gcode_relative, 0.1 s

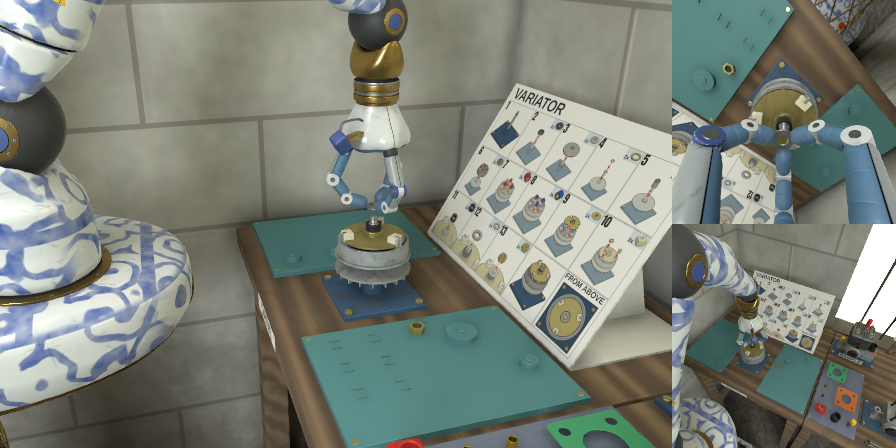R 489 58 941, 0 0 -100, -19 98 0, 19, tips 0 -19 132, 15 8 132, -15 8 132. Base. Camera 205 -702 1265, 26 88 -40, 96 -29 0

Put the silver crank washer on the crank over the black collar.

G91 G1 X-1.0 Y0.3 Z-4.2 A0.0 B0.0 C0.0 S4.4
